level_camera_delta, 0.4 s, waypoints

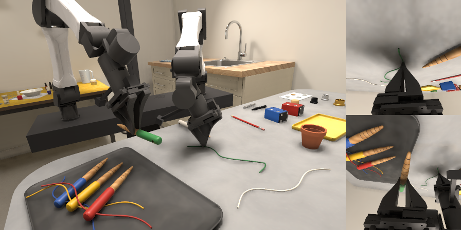R -117 209 477, 41 84 -36, 66 0 75, 15. L 74 298 545, 45 89 -9, 19 0 98, 0. Camera 312, -2 34 94, 100 6 0

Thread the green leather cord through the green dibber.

R500500500500500500490 L500498501501500500500
